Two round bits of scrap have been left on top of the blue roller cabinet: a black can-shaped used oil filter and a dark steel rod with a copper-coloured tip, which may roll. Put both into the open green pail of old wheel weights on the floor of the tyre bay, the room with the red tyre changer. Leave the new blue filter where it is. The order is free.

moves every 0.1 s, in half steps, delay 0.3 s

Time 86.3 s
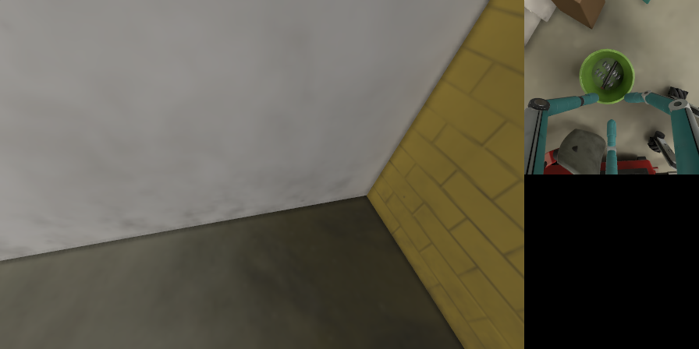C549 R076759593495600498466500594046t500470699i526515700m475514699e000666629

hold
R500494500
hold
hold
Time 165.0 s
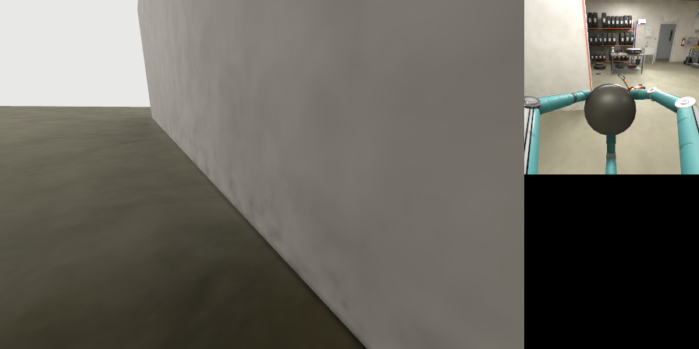C519 R866430999459517590582550528068t500458699i534518699m464520699e968385979

Rt499531493 B576491514
Rt499532493m538469485 B575490514
Rt499532493 B573490514
Rt499532493m537470485 B571491514
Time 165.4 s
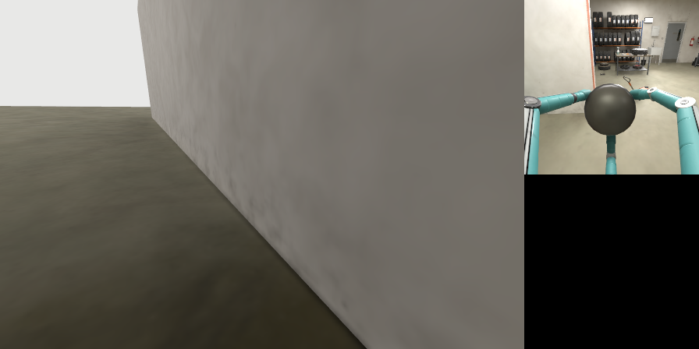C519 R849430999455517588581550532068t500458699i534518699m464520699e949385999

Rt499532493 B569491514
Rt499531493 B568491513
Rt499531493 B566492512
Rt499532493 B563492512
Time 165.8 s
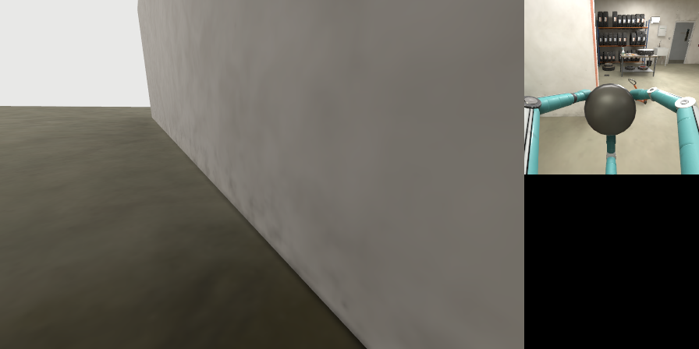C519 R834430999452517586579550535068t500458699i534518699m464520699e935385999

Rt499532493m538469485 B560492512
Rt499532493 B558493511
Rt499532493m537470485 B556493511
Rt499532493 B553493510
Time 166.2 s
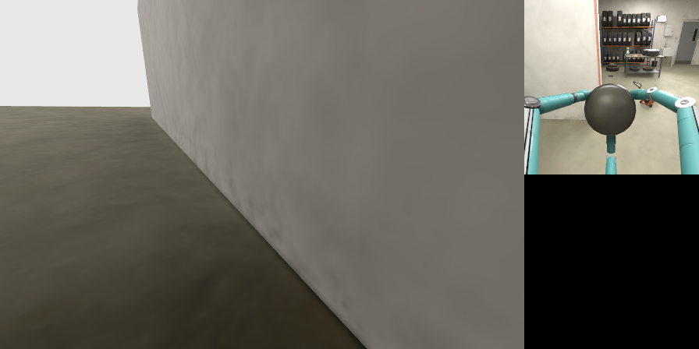C519 R819430999449517584578550538068t500458699i534518699m464520699e920385999

Rt499532493 B549493510
Rt499532493 B546494509
Rt499531493 B543495508
Rt499531493 B540495507
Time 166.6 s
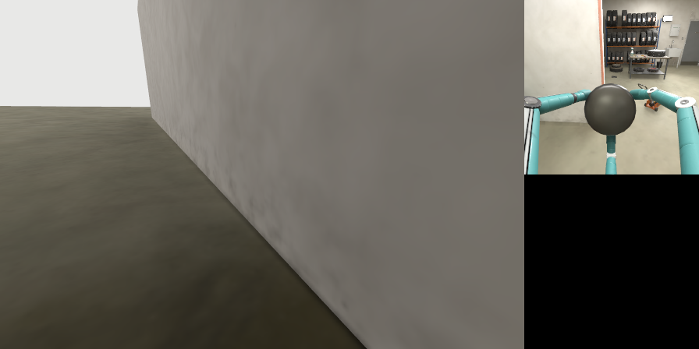C519 R806430999446517582577550540068t500458699i534518699m464520699e908385999

Rt499532493 B536495507
Rt499532493m538469485 B532495507
Rt499532493 B529496506
Rt499532493m537470486 B525497505
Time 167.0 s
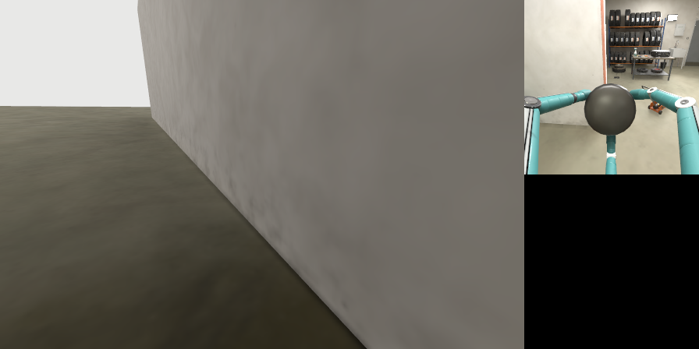C519 R795430999444517581576550542068t500458699i534518699m464520699e898385999

Rt499532493 B522498504
Rt499532493 B518498503
Rt499532493m537469485 B514498502
Rt499532493 B510498502
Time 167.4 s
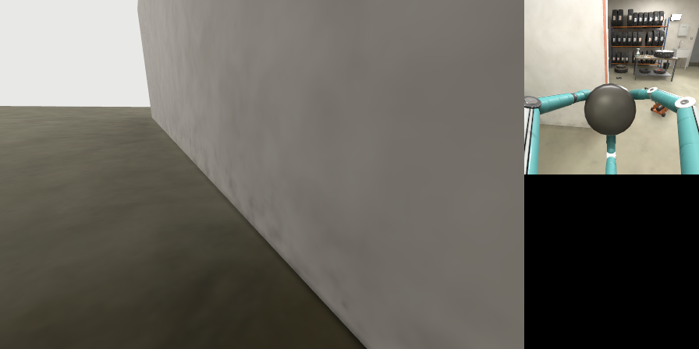C519 R788430999443517580575550543068t500458699i534518699m464520699e891385999

Rt499532493 B506499501
Rt499532493 B503499501
Rt499532493 B503498504
Rt499532493 B508496510
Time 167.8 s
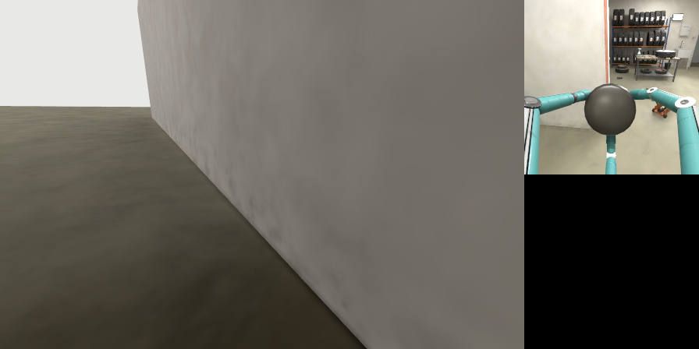C519 R785430999442517580575550544068t500458699i534518699m464520699e889385999

Rt499532493 B515492517
Rt499532493 B522489523
Rt499532493 B528486530
Rt499532493 B533483536
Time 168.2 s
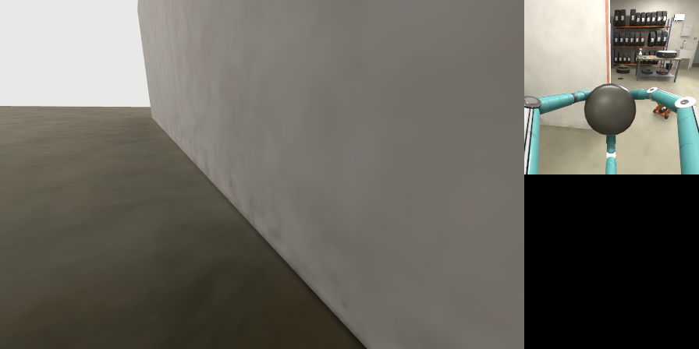C519 R782430999441517579574550545068t500458699i534518699m464520699e885385999

Rt499532493 B539480542
Rt499532493 B544478548
Rt499532493 B549477553
Rt499532493 B554475558
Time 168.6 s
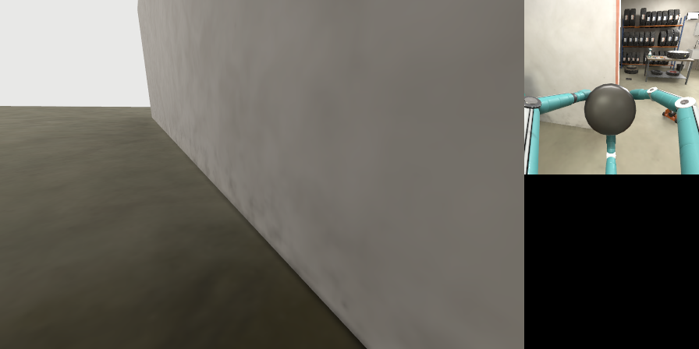C519 R772430999435517574571550550068t500458699i534518699m464520699e876385999

Rt499532493 B558473562
Rt499532493 B561472566
Rt499532493 B564471569
Rt499532493 B567469571
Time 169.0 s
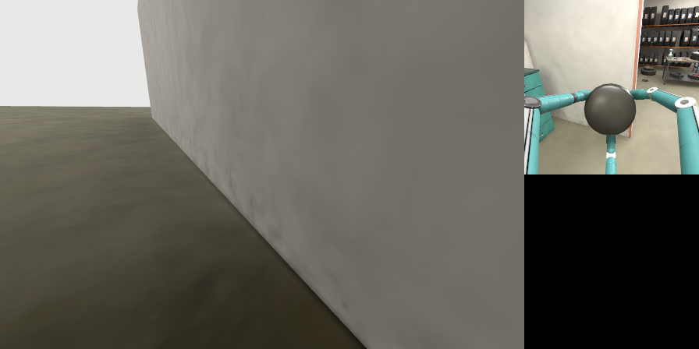C519 R749430999423517562561550562068t500458699i534518699m464520699e844385999

Rt499532493 B568468573
Rt499532493 B569468574
Rt499532493 B570469575
Rt499532493 B570469575
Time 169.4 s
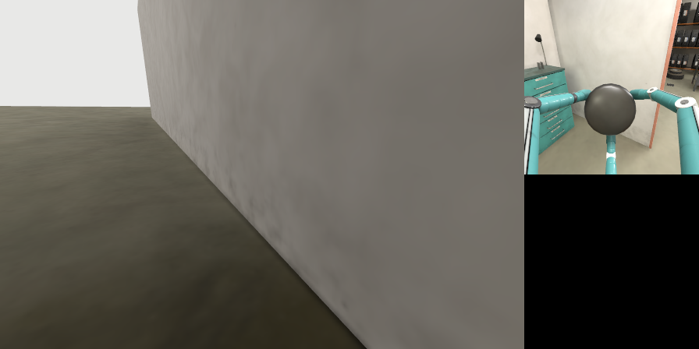C519 R721430999413517545547550573068t500458699i534518699m464520699e808385999

Rt499532493 B569469574
Rt499532493 B567469573
Rt499532493m537470486 B566470571
Rt499532493 B563471568
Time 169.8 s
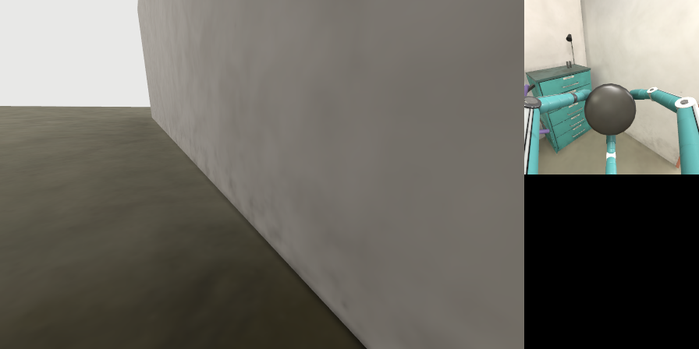C519 R691430999405517525531550581068t500458699i534518699m464520699e766385999

Rt499532493 B560472564
Rt499532493m538470485 B556473561
Rt499532493 B553475557
Rt499532493 B548477552
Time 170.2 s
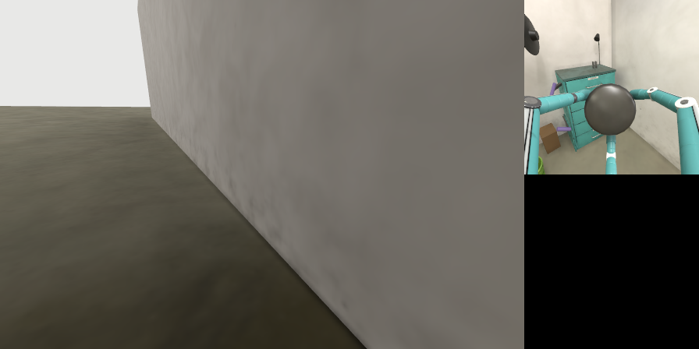C519 R669430999402517508516550585068t500458699i534518699m464520699e735385999

Rt499532493m537470486 B543479546
Rt499532493 B537482541
Rt499532493 B532484535
Rt499532493m538469485 B526487529
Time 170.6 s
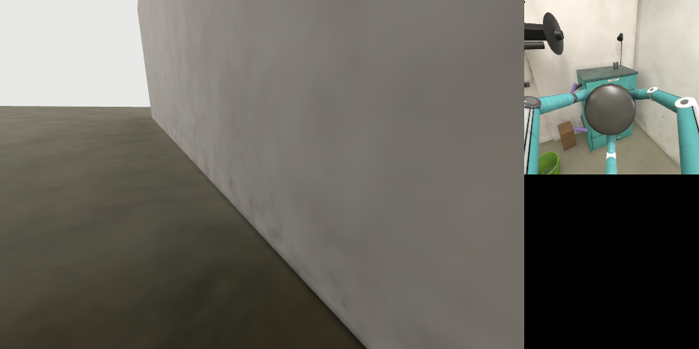C519 R649430999402517492501550587068t500458699i534518699m464520699e702385999

Rt499532493 B520490522
Rt499532493m537470486 B513493515
Rt499532493 B507496508
Rt499532493
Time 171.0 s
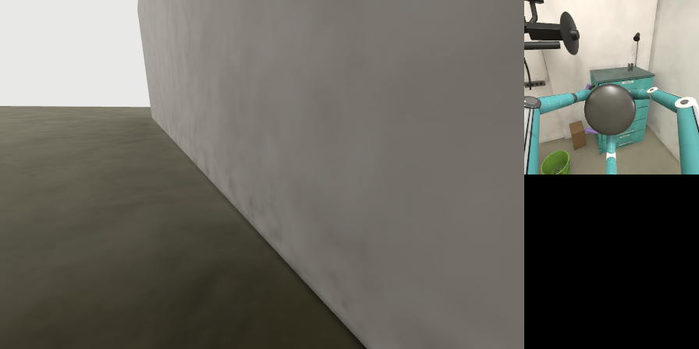C519 R638430999403517481492550586068t500458699i534518699m464520699e679385999

Rt499532493m537469485
Rt499532493
Rt499532493
Rt499532493m537470486
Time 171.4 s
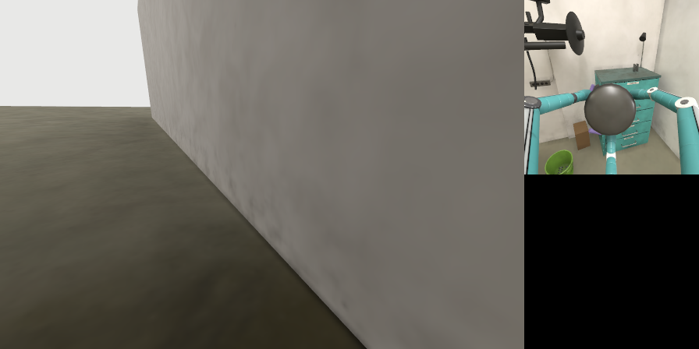C519 R636430999404517479490550586068t500458699i534518699m464520699e676385999

Rt499532493
Rt499532493
Rt499532493m537470485
Rt499532493
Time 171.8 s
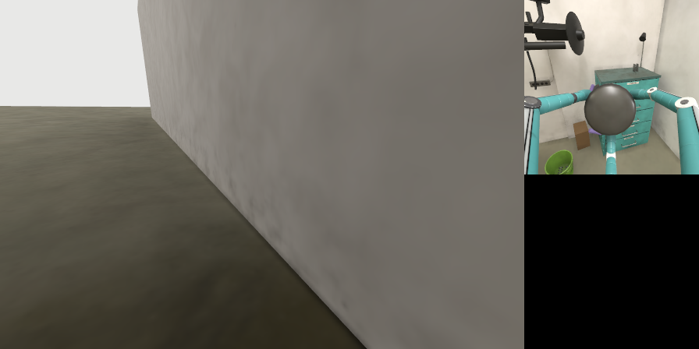C519 R636430999404517479490550586068t500458699i534518699m464520699e677385999

Rt499532493
Rt499532493
Rt499532493
Rt499532493
R498518504500502496500t499532493
R487554517499504488500t499532493
R478592530501508480500t499532493
R470612536500510476500t499532493i477482493
R471616538500510474500t499532493
R470616536498510474500t499532493
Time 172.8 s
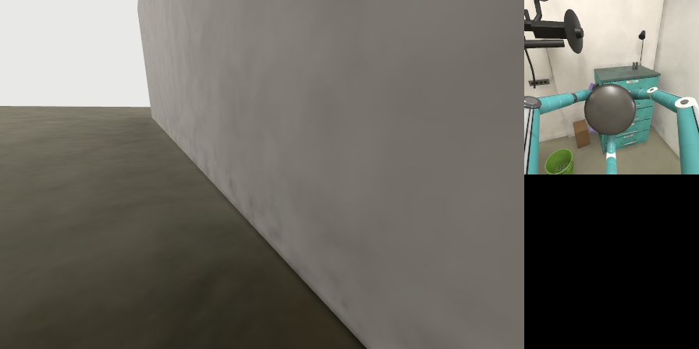C519 R635435999404521480493550586068t500458699i534518699m464520699e674388999

R471616538498510474500t499532493
R469616538500510474500t499532493m538469485
R471616538500510474500t499532493
R471616538500510474500t499532493
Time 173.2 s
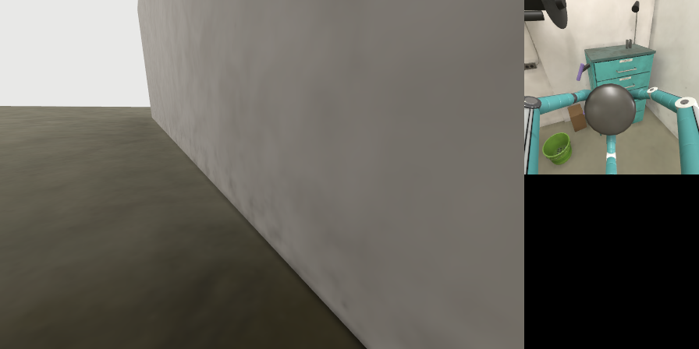C519 R630456999407535485505551586068t500458699i534518699m464520699e669398999

R471616538498510472500t499532493
R469616538500510472500t499532493
R467616538500510474500t499532493m537470486
R468616536500510474500t499532493e488558531
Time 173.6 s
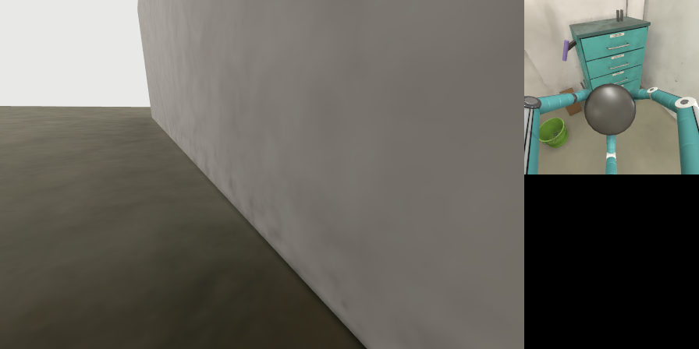C519 R624477999413549490518549585068t500458699i534518699m464520699e665409999

R469616538498510474500t499532493m538469485e492554529
R468616536498510474500t499532493e492556531
R469616538498510474500t499532493e494556526
R469618538500510474500t499532493
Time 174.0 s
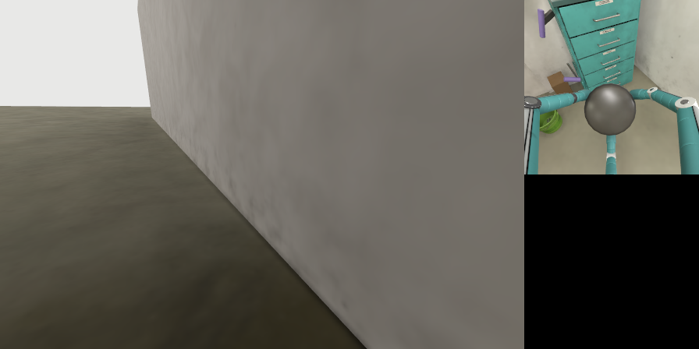C519 R619498999422562495531545584068t500458699i534518699m464520699e662419999

R467616538500508474500t499532493e496572528
R469616538500508474500t499532493e498586532
R467616540498510474500t499532493
R465616539498510474500t499532493
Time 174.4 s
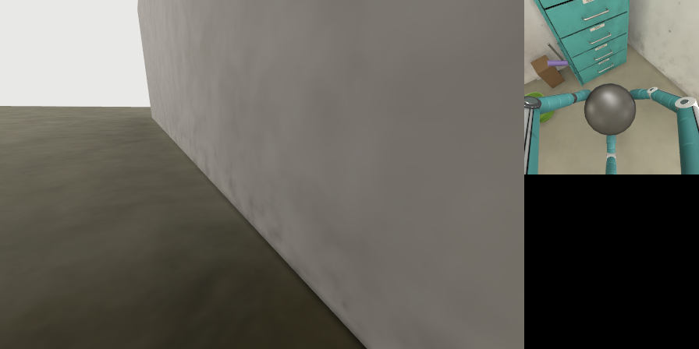C519 R614519999432573499542540581068t500458699i534518699m464520699e661428999

R467616538498510474500t499532493
R467616538498510474500t499532493i476482493
R467618538498510474500t499532493
R465616539500510474500t499532493
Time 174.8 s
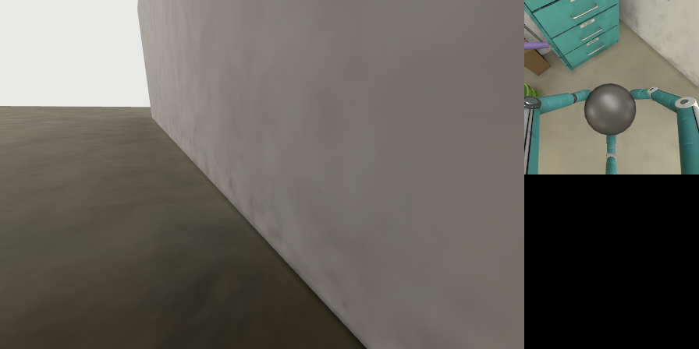C519 R609538999443582502551534579068t500458699i534518699m464520699e661438999

R467616538500510474500t499532493
R467616538500510476500t499532493
R467618538498510476500t499532492m539468484
R465618541498510476500t499532492
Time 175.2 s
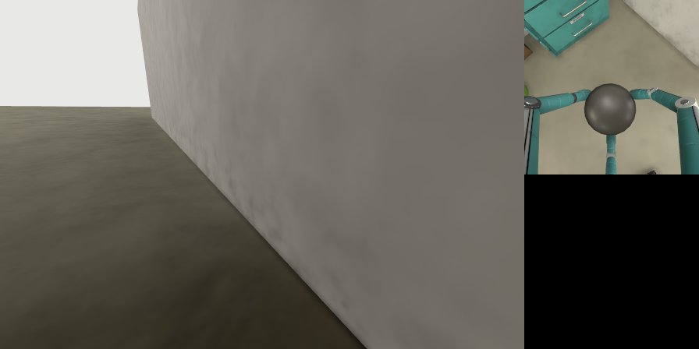C519 R603561999458591505562524575068t500458699i534518699m464520699e661450999

R472596532499508480500t499532493
R483556521499504488500t499532493m539469484
Rt499532493e499514482
Rt499532492
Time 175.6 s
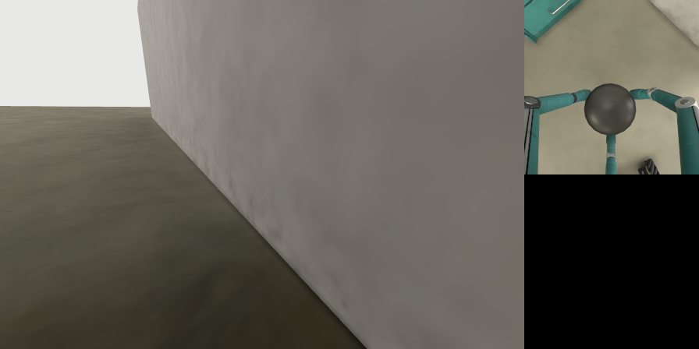C519 R599580999471596506568516572068t500458699i534518699m464519699e661459999

Rt499532493
Rt499532493
Rt499532493
Rt499532493 B504501502
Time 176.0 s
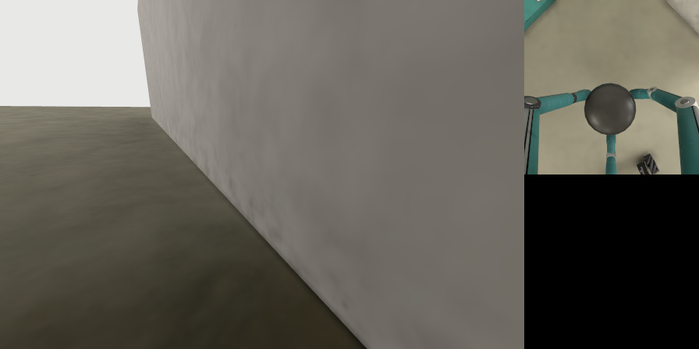C519 R597587999477597507570512570068t500458699i534518699m465519699e662463999

Rt499532493 B510502506
Rt499532493m538469485 B518504512
Rt499532493 B526506517
Rt499532493 B533508521
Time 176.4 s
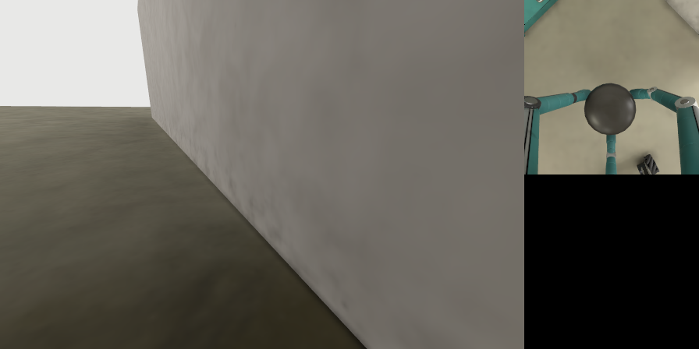C519 R596587999476597506570512571068t500458699i534518699m465519699e661463999

Rt499532493i476483493 B540510525
Rt499532492m538468484 B546512529
Rt499532493 B552513533
Rt499532493 B557515536
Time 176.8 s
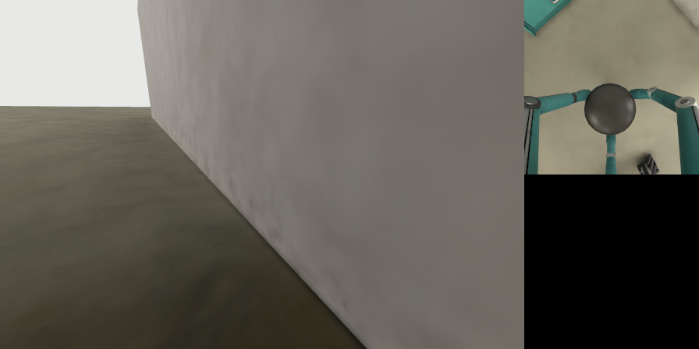C519 R583587999476597505565512575068t500458699i534518699m464519699e645463999

Rt499532493 B562516539
Rt499532493 B566517542
Rt499532493 B569518544
Rt499532493 B571519546
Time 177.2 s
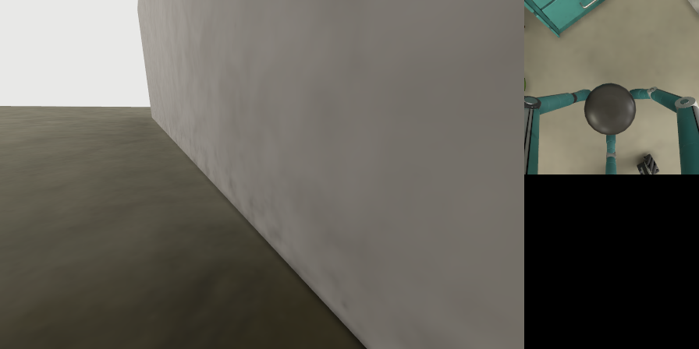C519 R565587999476597503557512581068t500458699i534518699m464519699e620463999

R504496500500500500500t499532493m538469485 B572520547
Rt499532493 B573520547
Rt499532493i475483493 B573519546
R502494500t499532493 B572519546
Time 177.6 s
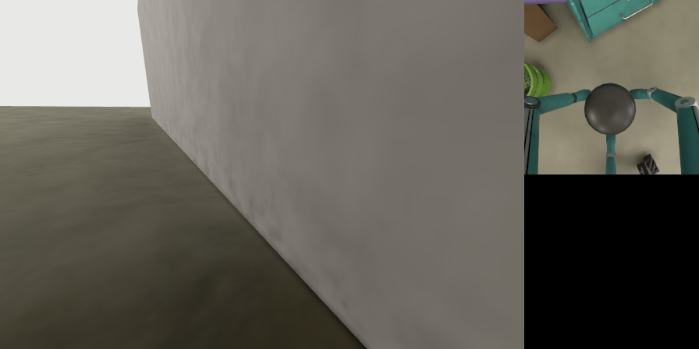C519 R548587999476597500548512587068t500458699i534518699m464519699e599463999

Rt499532493 B570519545
Rt499532493 B567518543
Rt499532493 B564517541
Rt499532493 B560515539
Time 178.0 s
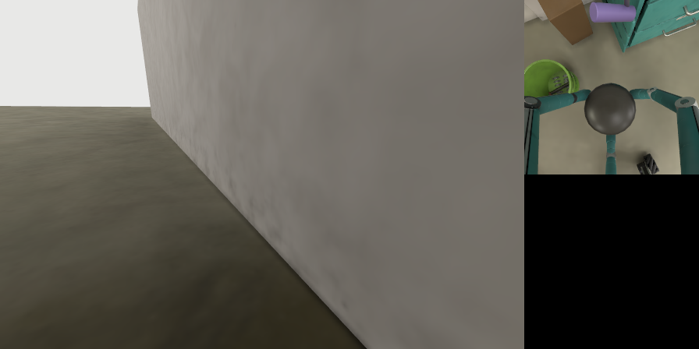C519 R532588999476597496534512593068t500458699i534518699m464519699e569463999

Rt499532493 B555514536
Rt499532493 B550512532
Rt499532493 B544511528
Rt499532493 B537509524
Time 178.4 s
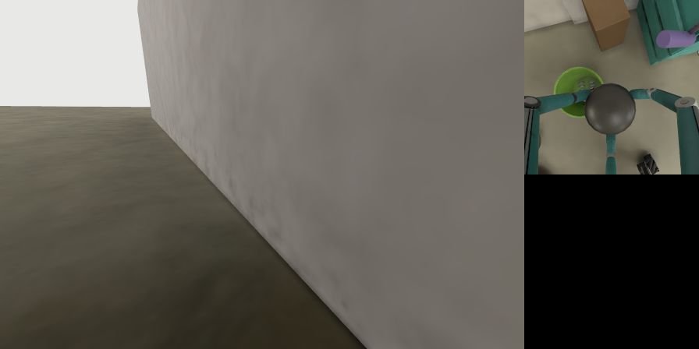C519 R526588965477597494525512596068t500458699i534518699m464519699e557463999

Rt499532493 B530508519
Rt499532493 B523506514
Rt499532493 B515504510
Rt499532493 B508501505
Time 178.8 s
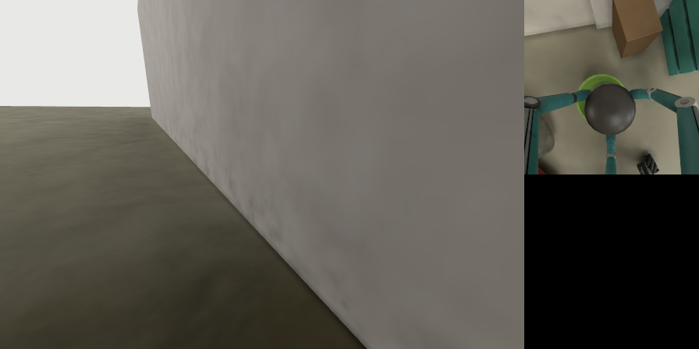C519 R524588938477597492517512598068t500458699i534518699m464519699e547463999

Rt499532493
Rt499532493
Rt499532493
Rt499532493
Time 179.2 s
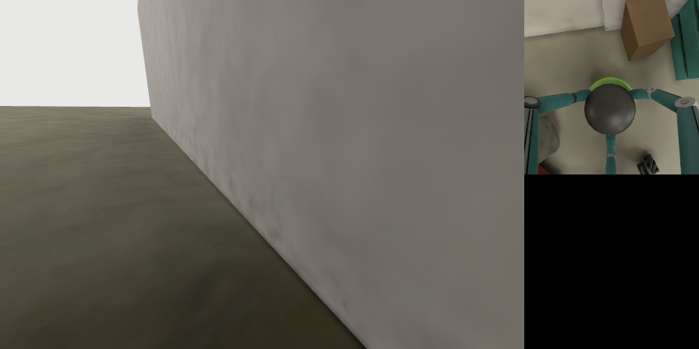C519 R524587929477597492515512598068t500458699i534518699m464519699e544463999

Rt499532493
Rt499532493
Rt499532493
Rt499532493
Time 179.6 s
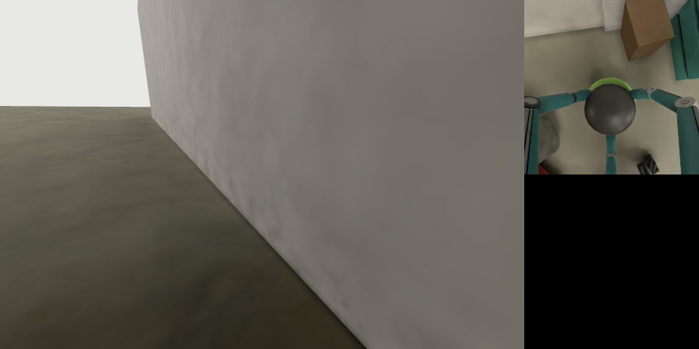C519 R523588929477597491515512598068t500458699i534518699m464519699e544463999

Rt499532493
Rt499532493
Rt499532493
Rt499532493
Rt499532493
R502500502t499532493
R504510502t499532493e496530506
R504524504t499532493e493550513
R504538504t499532493e487570515
R502548502500500500500t499532493e485576513
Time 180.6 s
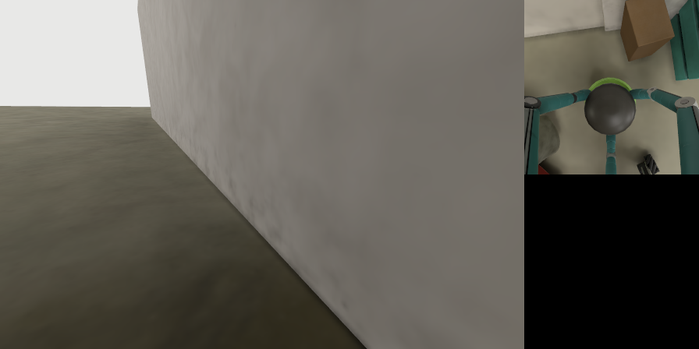C519 R524588929477597491515512598068t500458699i534518699m464519699e544464999

R504558502t499532493e485586511
R504560502502500500500t499532493e485584509
R502558502t499532493e482580507
R502552502t499532493e480574507
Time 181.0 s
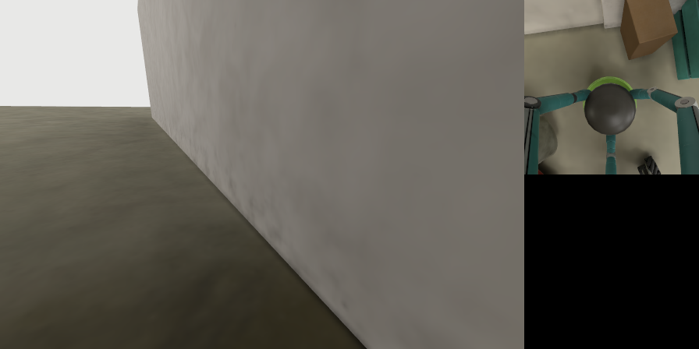C519 R524595930478597492515512598068t500458699i534518699m464519699e543472999

R504552502500500500500t499532493e478572506
R502550502t499532493e478572506
R502548502t499532493e478570506
R502550500t499532493e478570506
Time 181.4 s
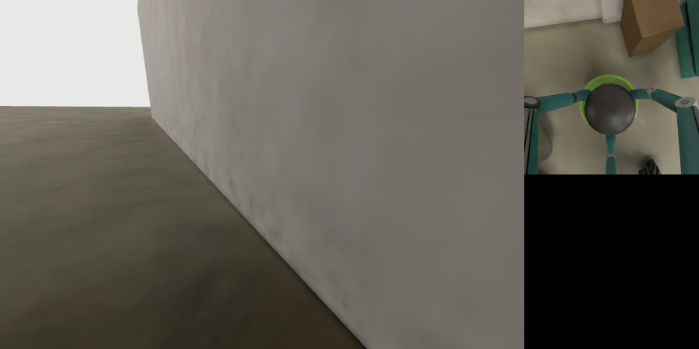C519 R524606930478597493515511598068t500458699i534518699m464519699e540486999

R502552500t499532493e478572504
R502552502t499532493e478572504
R504552500t499532493e478572504
R502546502500500500500t499532493e478570504
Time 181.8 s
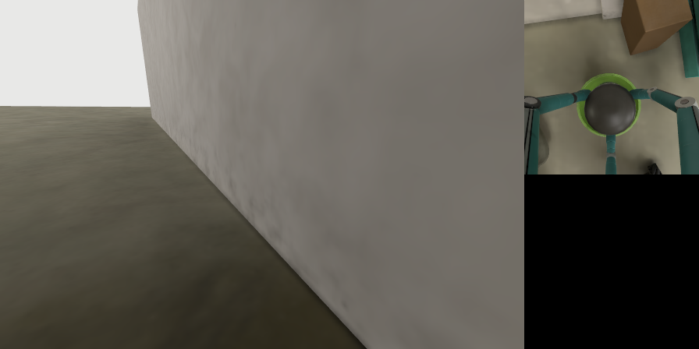C519 R524616930478597493515511598068t500458699i534518699m464519699e535500999

R502548502t499532493e478570504
R502548500t499532493e480572503
R502546502t499532493e480570503
R502544500t499532493e480568503
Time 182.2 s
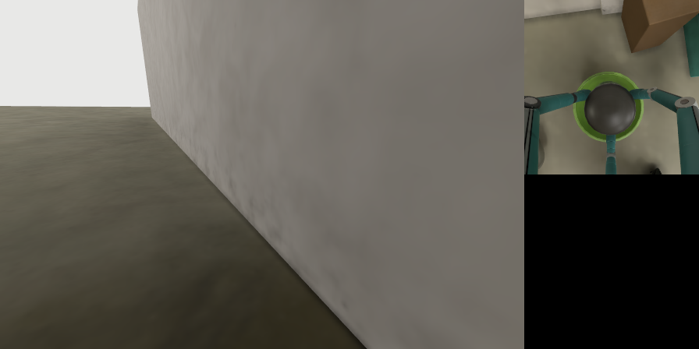C519 R525626930478597493515511598068t500458699i534518699m464519699e531512999

R500544500t499532493e480568503
R500544498t499532493e480572503
R500546500t499532493e480574503
R500544498t499532493e480576503
